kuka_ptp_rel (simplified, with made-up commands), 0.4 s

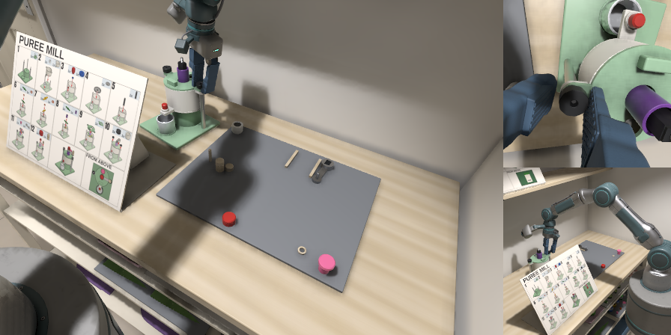R joints -13 44 76 10 55 21, 682 191 158, 4 16 -99, 23 96 16, 30. Torso joints 234. Base. Camera 113 -322 546, 64 36 -68, 54 -84 6

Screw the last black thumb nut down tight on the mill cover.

PTP_REL {A1 -0.03, A2 -1.10, A3 -1.27, A4 -0.28, A5 2.32, A6 0.52}
